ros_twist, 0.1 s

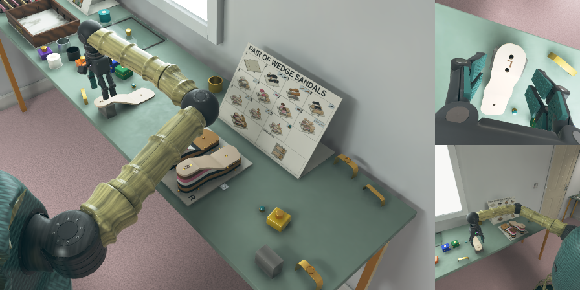R 797 -78 113, 0 -1 -100, 71 70 0, 74. Base. Camera -500 -602 1138, 71 6 -70, 8 -100 0

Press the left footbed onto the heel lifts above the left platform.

twist: {linear: {x: -0.005, y: 0.008, z: -0.056}, angular: {x: 0.00, y: 0.00, z: 0.04}}
gripper: {position: 0.074}
cmd_vel: {linear: {x: 0.000, y: 0.000}, angular: {z: 0.00}}
